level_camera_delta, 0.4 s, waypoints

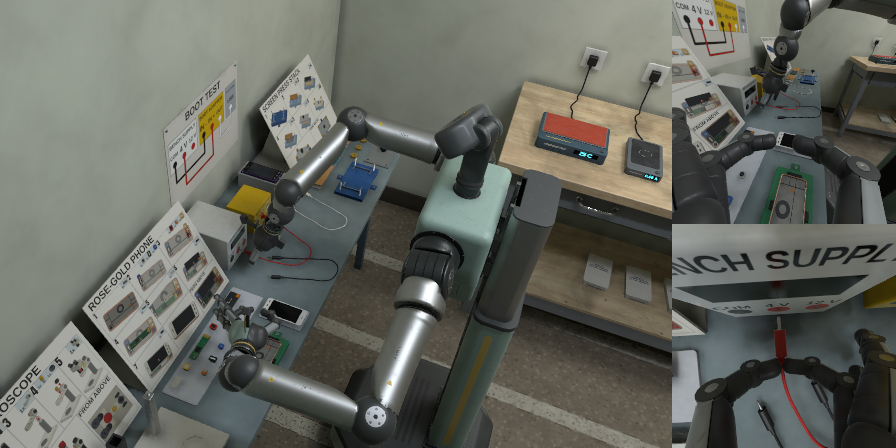R -116 1440 1378, -31 94 14, 34 -3 94, 0, tips 0 -12 129, 23 83 142, 0 6 131, -23 84 142. L -81 1283 1044, 13 21 97, 99 2 -13, 16, tips 0 18 129, 23 -102 129, 0 -16 131, -23 -102 129. Base. Camera 1473, 6 68 73, 100 -9 0

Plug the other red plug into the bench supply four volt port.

R498501501497501493499t500503498i500500500m500495497r500500500 L500500500500500500499t500500500i500499500m500500500r500499500 B500500500
